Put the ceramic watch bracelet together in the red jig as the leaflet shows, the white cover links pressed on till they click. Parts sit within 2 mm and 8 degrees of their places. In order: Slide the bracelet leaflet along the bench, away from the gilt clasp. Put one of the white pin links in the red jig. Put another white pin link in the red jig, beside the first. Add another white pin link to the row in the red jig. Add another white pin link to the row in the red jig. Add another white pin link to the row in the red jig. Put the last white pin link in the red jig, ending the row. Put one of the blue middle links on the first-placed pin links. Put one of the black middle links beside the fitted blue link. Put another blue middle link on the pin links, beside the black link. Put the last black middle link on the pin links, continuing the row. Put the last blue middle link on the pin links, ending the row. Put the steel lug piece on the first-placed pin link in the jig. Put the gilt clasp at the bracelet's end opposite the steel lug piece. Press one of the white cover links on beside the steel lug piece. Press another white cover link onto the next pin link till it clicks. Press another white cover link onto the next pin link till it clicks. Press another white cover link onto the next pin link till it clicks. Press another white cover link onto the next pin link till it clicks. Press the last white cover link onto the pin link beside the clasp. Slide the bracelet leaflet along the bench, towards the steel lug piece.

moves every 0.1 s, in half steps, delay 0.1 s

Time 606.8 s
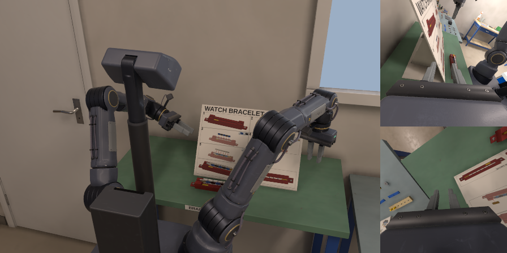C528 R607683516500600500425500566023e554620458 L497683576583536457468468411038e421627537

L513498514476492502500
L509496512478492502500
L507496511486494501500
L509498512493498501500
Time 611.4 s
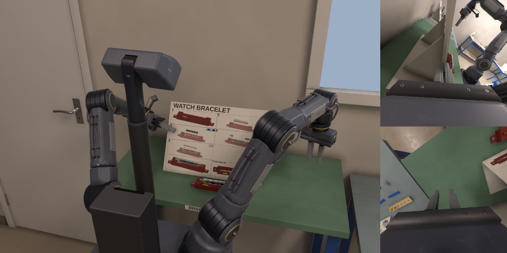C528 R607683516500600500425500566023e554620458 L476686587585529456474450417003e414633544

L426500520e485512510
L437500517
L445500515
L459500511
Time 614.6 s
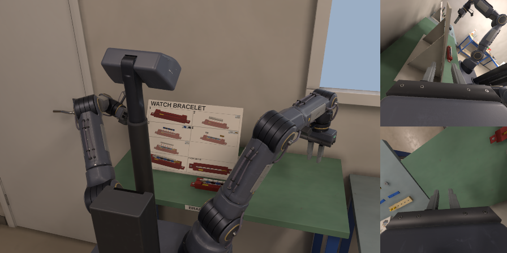C528 R606683516500600500425500566023e554620458 L445683598585529456475450417039e400641549

L470490513e477518508
L480492507e485512505
Le492508502
L498498499
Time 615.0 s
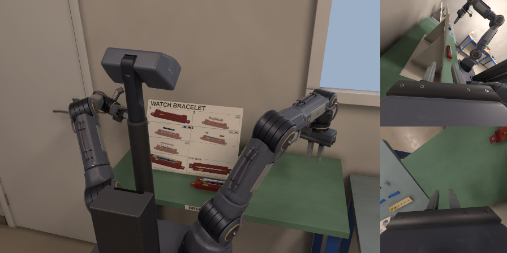C528 R606683516500600500425500566023e554620458 L441681601585529456475450417039e397644551

hold
hold
hold
hold
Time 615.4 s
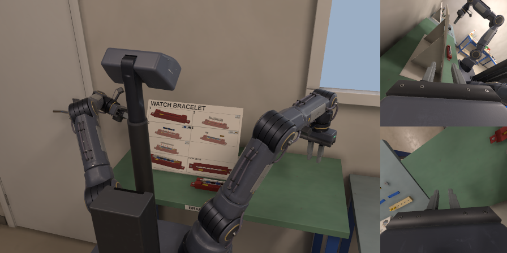C528 R606683517500600500425500566023e554620458 L441681601585529456475450417039e397644551

hold
hold
hold
hold
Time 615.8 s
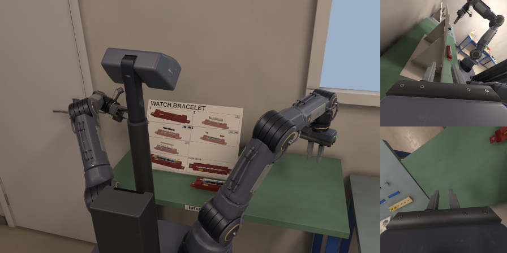C528 R607683517500600500425500566023e554620458 L441681601585529456475450417039e397644551

done
